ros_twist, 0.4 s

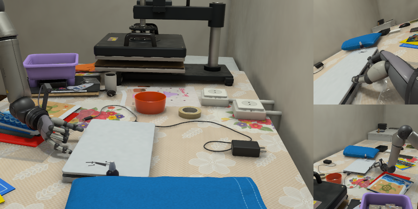R 344 -587 37, 75 -57 -32, -59 -81 5, 16, tips 16 6 106, 17 32 57, 6 37 62, -11 96 100. Camera 5 -1340 430, 59 72 -35, 78 -63 2

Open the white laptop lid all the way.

twist: {linear: {x: 0.004, y: -0.001, z: -0.004}, angular: {x: -0.10, y: 0.14, z: 0.08}}
gripper: {position: 0.032}
thumb: {thumb_x: -0.030, thumb_y: -0.038, thumb_z: -0.006}
index: {index_x: 0.000, index_y: 0.000, index_z: 0.000}
middle: {middle_x: 0.000, middle_y: 0.000, middle_z: 0.000}
ring: {ring_x: 0.000, ring_y: 0.000, ring_z: 0.000}
